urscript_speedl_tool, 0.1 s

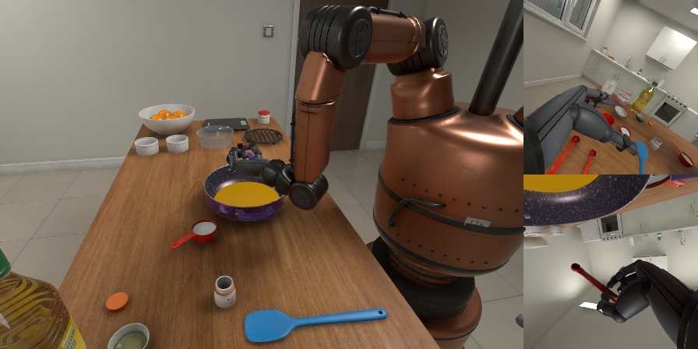R -53 291 659, -34 -42 84, -93 26 -25, 4, tips 15 25 91, 16 48 92, 5 37 56, -8 35 50. L 270 291 152, -79 18 59, 60 0 80, 81, tips 13 10 103, 18 -89 104, 3 -89 105, -11 -90 102. Camera 501, 1 49 87, 100 -2 0

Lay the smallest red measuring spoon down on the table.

speedl(in_tool([-0.016, -0.008, -0.001, -0.04, 0.30, 0.10]), a=5) # right
rq_move(254) # right
set_thumb([0.000, 0.000, 0.000]) # right
set_index([0.000, 0.000, 0.000]) # right
set_middle([0.000, 0.000, 0.000]) # right
set_ring([0.000, 0.000, 0.000]) # right
speedl(in_tool([0.000, 0.000, 0.000, 0.00, 0.00, 0.00]), a=5) # left
rq_move(0) # left
set_thumb([0.000, 0.000, 0.000]) # left
set_index([0.000, 0.000, 0.000]) # left
set_middle([0.000, 0.000, 0.000]) # left
set_ring([0.000, 0.000, 0.000]) # left
